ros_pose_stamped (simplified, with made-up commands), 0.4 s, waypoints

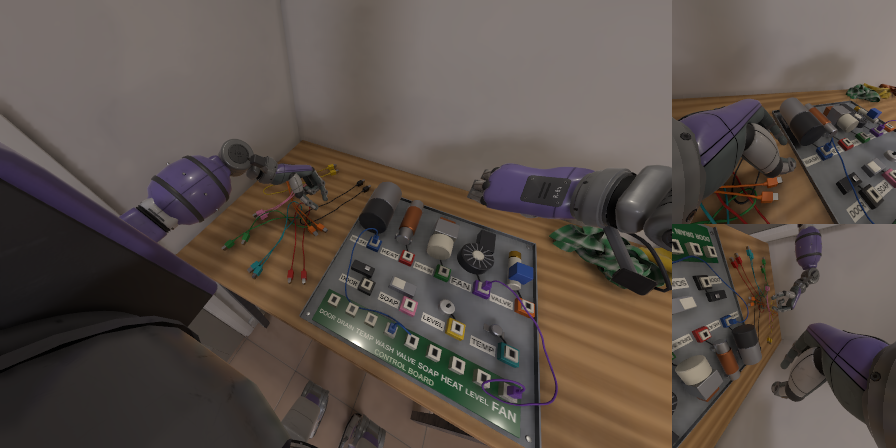R 473 -73 1122, 74 11 -67, -16 99 -1, 13, tips 15 27 124, 15 67 125, 6 44 74, -10 40 66. L 441 269 972, -11 -68 -73, -99 16 0, 13, tips 15 -27 124, 15 -67 125, 6 -44 74, -10 -40 66. Base. Head 28 52. Camera 95 35 1406, 54 29 -79, 47 -88 0
right_pose: {position: {x: 0.4726, y: -0.0734, z: 1.1221}, orientation: {x: -0.075, y: 0.910, z: 0.026, w: 0.407}}
right_gripper: {position: 0.0133}
right_thumb: {thumb_x: 0.0154, thumb_y: 0.0269, thumb_z: 0.1242}
right_index: {index_x: 0.0155, index_y: 0.0667, index_z: 0.1250}
right_middle: {middle_x: 0.0064, middle_y: 0.0435, middle_z: 0.0742}
right_ring: {ring_x: -0.0100, ring_y: 0.0401, ring_z: 0.0659}
left_pose: {position: {x: 0.4405, y: 0.2688, z: 0.9716}, orientation: {x: 0.604, y: -0.706, z: 0.240, w: 0.282}}
left_gripper: {position: 0.0131}
left_thumb: {thumb_x: 0.0151, thumb_y: -0.0270, thumb_z: 0.1240}
left_index: {index_x: 0.0150, index_y: -0.0665, index_z: 0.1250}
left_middle: {middle_x: 0.0061, middle_y: -0.0436, middle_z: 0.0744}
left_ring: {ring_x: -0.0099, ring_y: -0.0399, ring_z: 0.0660}
base: {forward: 0.0000, left: 0.0000, turn_left: 0.000}
head: {pan: 0.487, tilt: 0.911}

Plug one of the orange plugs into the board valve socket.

right_pose: {position: {x: 0.4724, y: -0.0734, z: 1.1220}, orientation: {x: -0.075, y: 0.910, z: 0.025, w: 0.407}}
right_gripper: {position: 0.0132}
right_thumb: {thumb_x: 0.0151, thumb_y: 0.0268, thumb_z: 0.1243}
right_index: {index_x: 0.0147, index_y: 0.0666, index_z: 0.1251}
right_middle: {middle_x: 0.0063, middle_y: 0.0430, middle_z: 0.0736}
right_ring: {ring_x: -0.0100, ring_y: 0.0404, ring_z: 0.0660}
left_pose: {position: {x: 0.4550, y: 0.3208, z: 0.9016}, orientation: {x: 0.606, y: -0.706, z: 0.238, w: 0.279}}
left_gripper: {position: 0.0130}
left_thumb: {thumb_x: 0.0152, thumb_y: -0.0264, thumb_z: 0.1240}
left_index: {index_x: 0.0151, index_y: -0.0673, index_z: 0.1254}
left_middle: {middle_x: 0.0060, middle_y: -0.0435, middle_z: 0.0737}
left_ring: {ring_x: -0.0099, ring_y: -0.0399, ring_z: 0.0661}
